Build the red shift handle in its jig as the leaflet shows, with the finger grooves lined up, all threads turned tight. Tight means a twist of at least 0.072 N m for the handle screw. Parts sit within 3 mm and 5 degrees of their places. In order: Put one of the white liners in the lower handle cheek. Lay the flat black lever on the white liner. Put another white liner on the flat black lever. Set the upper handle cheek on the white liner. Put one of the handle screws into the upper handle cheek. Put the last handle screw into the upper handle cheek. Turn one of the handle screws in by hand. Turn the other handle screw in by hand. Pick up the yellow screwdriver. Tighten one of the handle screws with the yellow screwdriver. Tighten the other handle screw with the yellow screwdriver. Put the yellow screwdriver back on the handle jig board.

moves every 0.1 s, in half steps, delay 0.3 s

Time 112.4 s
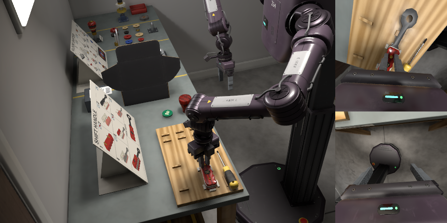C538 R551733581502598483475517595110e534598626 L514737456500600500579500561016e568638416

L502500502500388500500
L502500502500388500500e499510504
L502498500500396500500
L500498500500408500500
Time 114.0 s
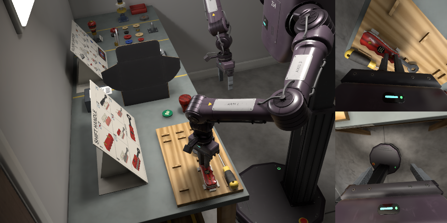C538 R551733581502598483475517595110e534598626 L514737456500600500431500572016e571643416

hold
L502500502500506500500
L502500502500534500500
L502500502500566500500
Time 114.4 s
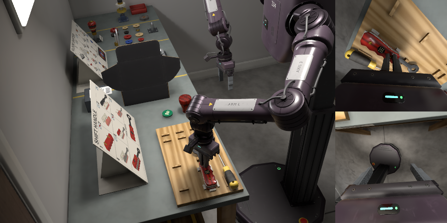C538 R551733581502598483475517595110e534598626 L514737456499600500431500572007e571643416

L502500502500590500500e488488502
L502500502500606500500
L502500502498612500500
L504500501498612500500
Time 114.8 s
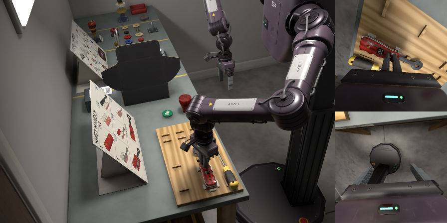C538 R551733581502598483475517595110e534598626 L514737456499600500460500592007e570641416

L504500501498610500500
L502500500498612500500e486486503
L502500500498612500500
L502500500498612500500
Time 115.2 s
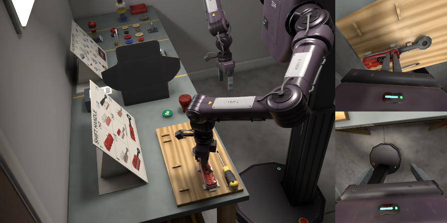C538 R551733581502598483475517595110e534598626 L514737456499600500542500591007e569639415

L502500500498612500500
L502500500498612500500
L502500500498612500500e487484505
L502500500498612500500
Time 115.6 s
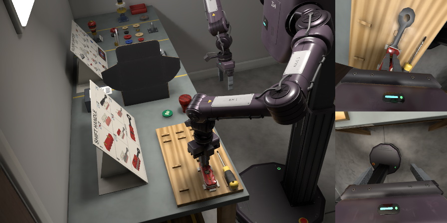C538 R551733582502598483475517595110e534598626 L514737456500600500596500527007e567636415

L502500500500610500500
L502500500500612500500
L502500500500612502500
L502500500500610502500e487482505
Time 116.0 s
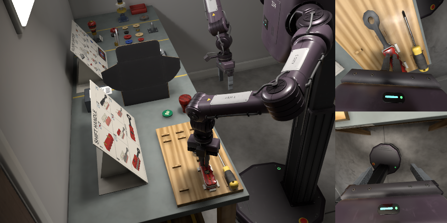C538 R551733581502598483475517595110e534598626 L514737456500600500584500445007e566633416

L502500500500612500500
L500500500498612500500
L500500502498612502500
L500500502500612502500
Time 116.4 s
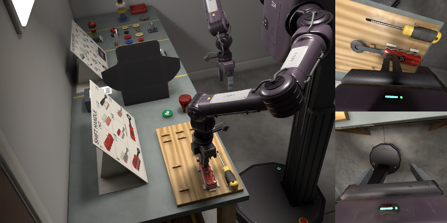C538 R551733581502598483475517595110e534598626 L514737456500600500524500403007e564630416

L502500502500612500500
L502500502500612500500e483478509
L502500502500612500500
L502500502498610500500
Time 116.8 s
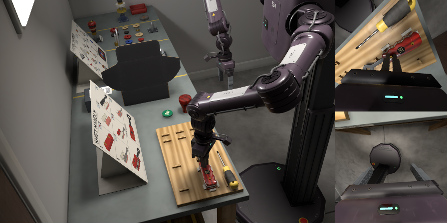C538 R551733581502598483475517595110e534598626 L514737456500600500442500418007e563627417

L502500502498598500500
L502500502500580500510
L502500502500548500509
hold
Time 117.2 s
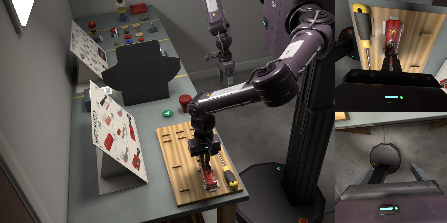C538 R551733581502598483475517595110e534598626 L514737456499600500400499499007e560622418

L502500502500502500500
L502500502500494500500
L502498502500464500500
L502498500500432500500
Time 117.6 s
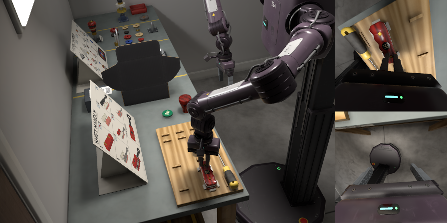C538 R551733581502598483475517595110e534598626 L514738456500600500404500528016e559621419

L502498500500408500500
L502498500500394500500
L502498500500390500500e502512500
L502498502500390500500
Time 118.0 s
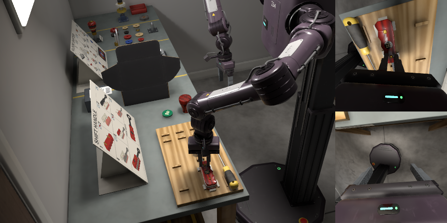C538 R551733581502598483475517595110e534598626 L514738456500600500400500493016e561624418

L500498502500388502500
L502500500500388502500
L502498500502388500500
L502498500502388500500
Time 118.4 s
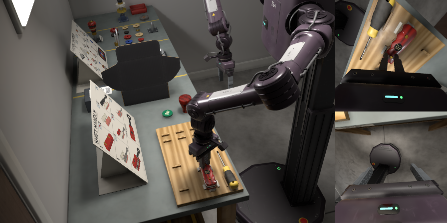C538 R551733581502598483475517595110e534598626 L514737456500600500439500421016e562627417

L502498502500388500500
L502500502500388500500e500512502
L500500502500388500500
L502498500500388500500
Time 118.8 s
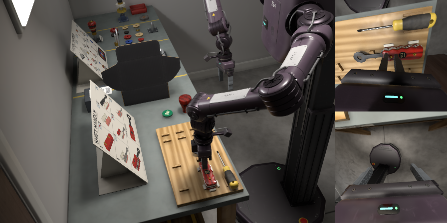C538 R551733581502598483475517595110e534598626 L514737456500600500510500400016e565630416

L504498499500388500500
L502498502500388500500
L502498502500388500500e497510505
L500498502500388500500
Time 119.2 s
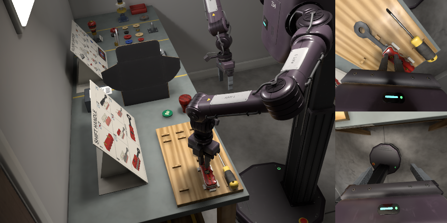C538 R551733581502598483475517595110e534598626 L514737456500600500588500452016e567634415

L500498502502388500500
L502500500502388500500
L502500500500388500500
L502498502500388500500e499510504
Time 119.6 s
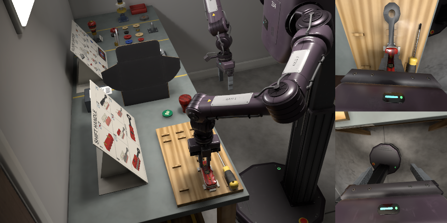C538 R551733581502598483475517595110e534598626 L514737456500600500594500535016e568637416

L502498502500388500500
L502498502500388500500
L502500502500388500500
L502498500500392500500
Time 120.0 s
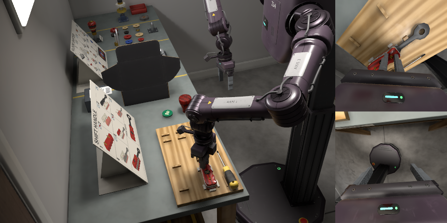C538 R551733581502598483475517595110e534598626 L514737456500600500535500594016e569640416

L502498500500402502500e500506502
L502498500500418502500
L502498502500452500500
hold
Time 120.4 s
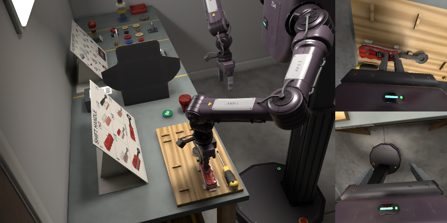C538 R551733581502598483475517595110e534598626 L514737456500600500454500589016e570642416

L502498502500498500500
hold
hold
L502500500500500500484
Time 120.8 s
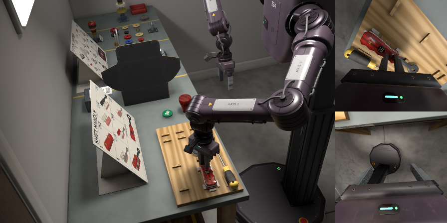C538 R551733581502598483475517595110e534598626 L514737456500600500430500571016e570643416

hold
L502498502
hold
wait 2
L502498500500520502500
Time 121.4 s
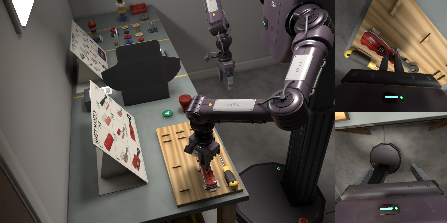C538 R551733581502598483475517595110e534598626 L514738456500600500429500571008e570643416

L502498500500552500500
L502498502500580500500
L502498502500600500500
L502498502500610500500
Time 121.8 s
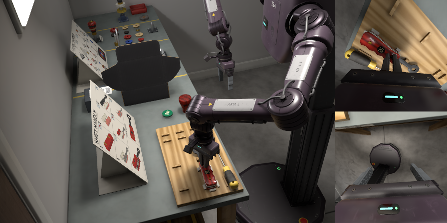C538 R551733581502598483475517595110e534598626 L514738456500600500434500575007e571643416

L502498502498612500500e490484500
L502498502498612500500
L502498502498612500500
L502498502500612500500
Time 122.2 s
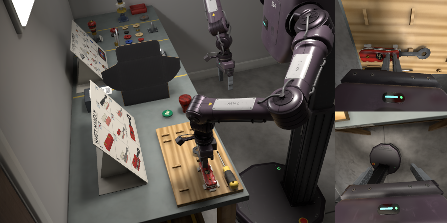C538 R551733581502598483475517595110e534598626 L514738456500600500500500600007e570641416

L502498502500612500500e488486502
L502498502498612500500
L502498502498612502500
L502498502500612502500
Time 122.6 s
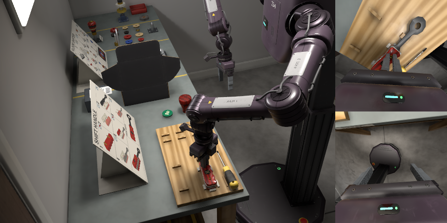C538 R551733581502598483475517595110e534598626 L514738456500600501582500557007e568637415

L500498500500610500500e487484505
L502498500498612500500
L502498502498612502500
L502498502500612500500
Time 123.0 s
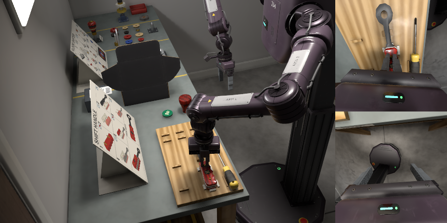C538 R551733581502598483475517595110e534597626 L514738456500600500597500475007e566634416

L502498502500612500500
L502498502500612500500e487482505
L502498502498612500500
L502498502498612500500
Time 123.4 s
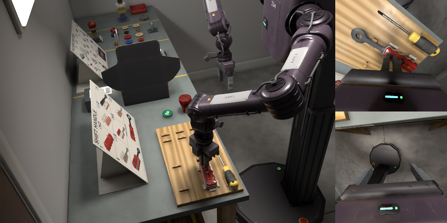C538 R551733581502598483475517595110e534598626 L514738456500600500544500410007e565631416

L502498502500612500500
L502498500500612500500
L502498502500612502500e487478507
L502498502500612502500
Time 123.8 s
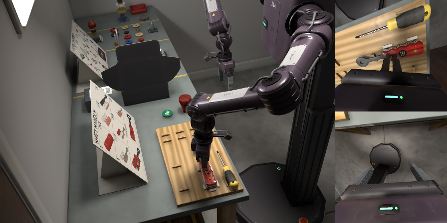C538 R551733581502598483475517595110e534598626 L514738456500600500461500408007e563628417

L502498502498612500500
L502498502498604500500
L502498502500592500500
L502498502500566500510
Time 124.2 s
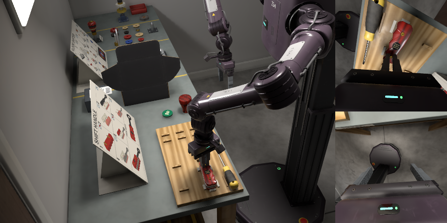C538 R551733581502598483475517595110e534598626 L514738456500600500405500470007e560624418

L502498502500530500508
hold
hold
hold
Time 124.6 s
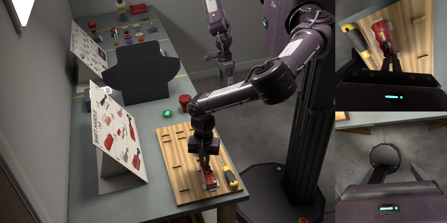C538 R551733581502598483475517595110e534598626 L514738456500600500403500526007e559622419

hold
L502490500504498499500
L503476504514494497500
L508466500527490493500
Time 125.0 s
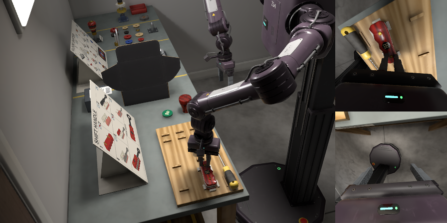C538 R551733581502598483475517595110e534598626 L514738456500600500404500529015e559622419

L521462492541486490500
L534468477549482490540
L544480463549482492500
L550492455551482492500
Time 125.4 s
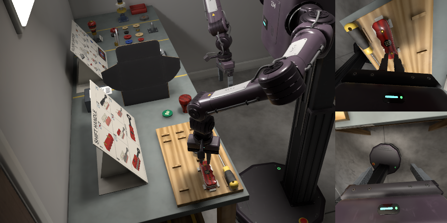C538 R551733582502598482475517595110e534598626 L516731456504598520402500522015e568620413

L550494454552482494500
L550492454550482496500
L548490456553482498500
L545492459553482500500
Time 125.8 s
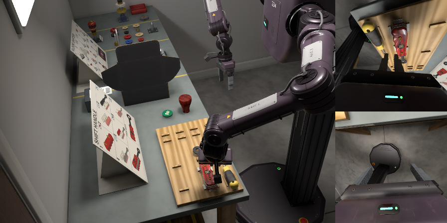C538 R552733581502598483475517595110e534598626 L525729448504585552400500509016e581622407

L541498459551482502500
L531504470545484503500
L519510482538488505500
L513514491531490504500
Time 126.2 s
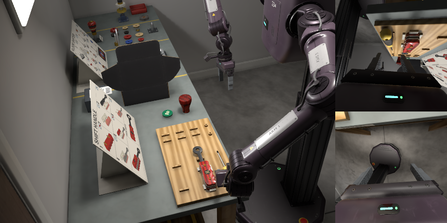C538 R551733581502598483475517595110e534598626 L535727437495558581400500494055e590625405

L509516496527490505500
L507520497525490503500e514570520
L506522499523490504500e507572525
L507516503515494503500e500548520
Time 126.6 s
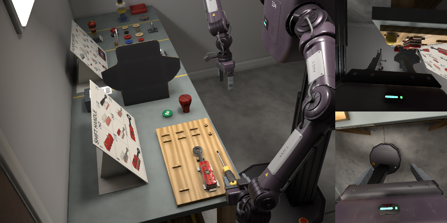C538 R551733581502598483475517595110e534598626 L538730433486533593401500485055e590636406

hold
hold
hold
L502498502
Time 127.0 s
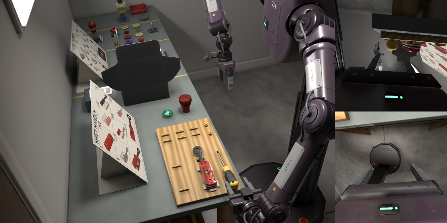C538 R551733581502598483475517595110e534598626 L539734432480519596402500480055e592649411

hold
hold
L499506515
L497516527
L494526544
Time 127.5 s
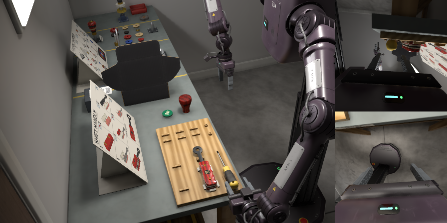C538 R551733581502598483475517595110e534598626 L539734432480520596402500480055e592649411

L492532553
L493528546
L495516527498500500460
L500506512498502500460
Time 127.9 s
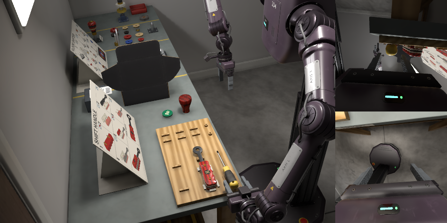C538 R551733581502598483475517595110e534598626 L538738437480520596402500480055e591652412

L503500504500500500460
L502498502500500500460
L502498502500500500464
hold
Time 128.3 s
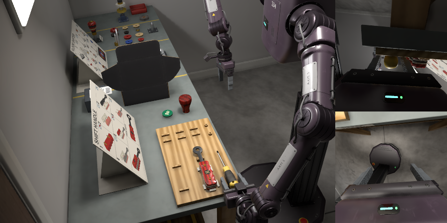C538 R551733581502598483475517595110e534598626 L537743444481520596402500481050e590654414

L500494502498500500500
L500474502494500499500
L500448502485500497500
L503422504476498494500
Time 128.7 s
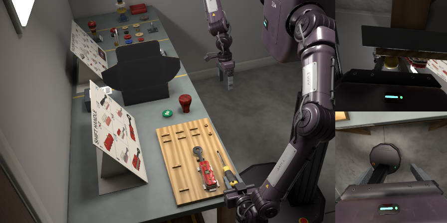C538 R551733581502598483475517595110e534598626 L537743444481520596402500480032e590654413

L503406506472494493500
L505402507464488491500
L508402509455482488500
L507404513450476483500
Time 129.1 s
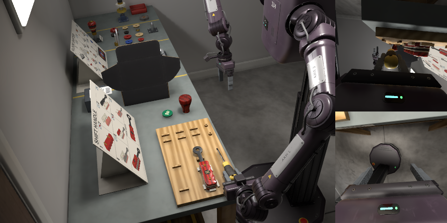C538 R551733581502598483475517595110e534598626 L536730444480534592402500479032e598632404

L496404521440468475500
L483410530435462468500
L470426534438462463500
L459440532444464462500
